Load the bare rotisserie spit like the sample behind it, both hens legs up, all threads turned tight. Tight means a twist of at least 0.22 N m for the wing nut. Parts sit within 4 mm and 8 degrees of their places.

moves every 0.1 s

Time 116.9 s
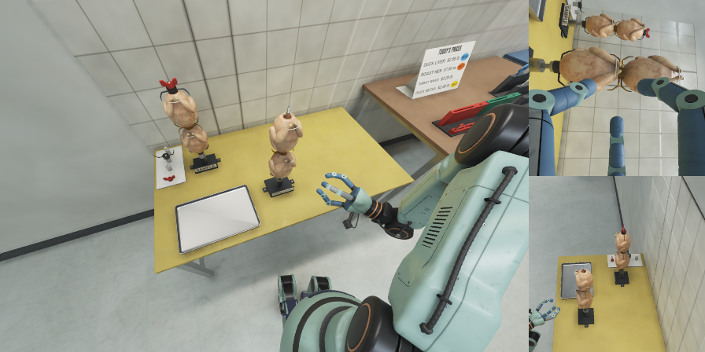C556 R554631329415493552526408529052t500466647i530517647m470517646e599549298 E500556

B491523495
B491525495
B490527495
B489529494
B489530494
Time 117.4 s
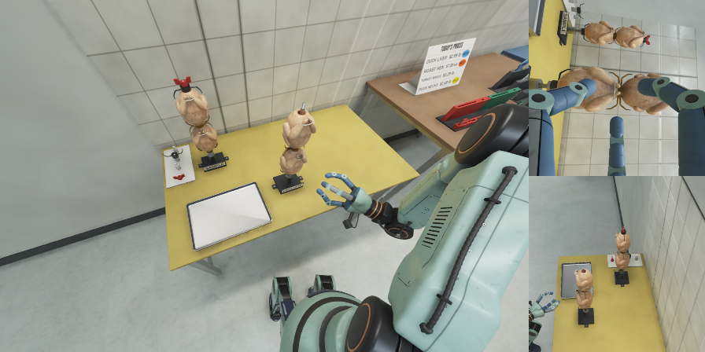C556 R554631329415492552526408529053t500465647i530517647m470517646e599549298 E500556

B489531493
B488532493
B487534493
B487535493
B487536493
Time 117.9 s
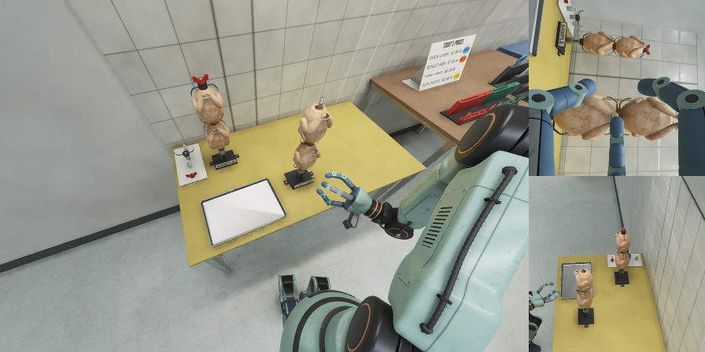C556 R554631329415492552526408529053t500465647i530517647m470517646e598549297 E500556

B487537493
B486538492
B486538492
B486539492
B485540492
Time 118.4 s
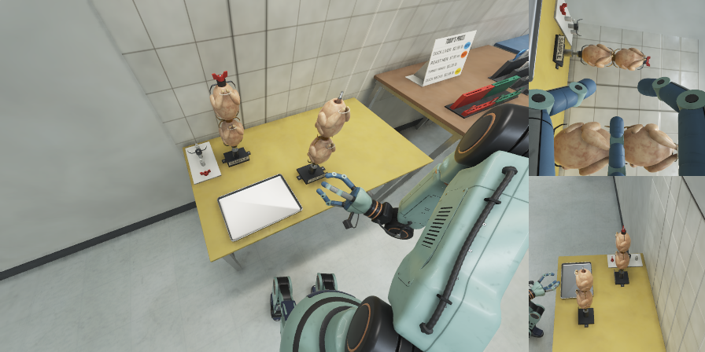C556 R554631329415492552526408529053t500465647i530517647m470517646e597549297 E500556

B485539492
B485540492
B486540491
B486540491
B485540492
